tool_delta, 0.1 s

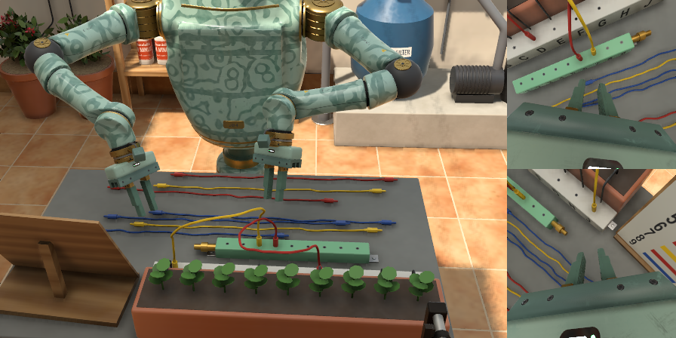R -274 862 1090, 28 88 -38, -68 -10 -73, 24. L 19 877 1148, -12 88 -46, -78 21 59, 24. Base. Camera 993, -2 57 82, 100 3 0

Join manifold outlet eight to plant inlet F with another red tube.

R479487486501484492500 L488501488500487515500
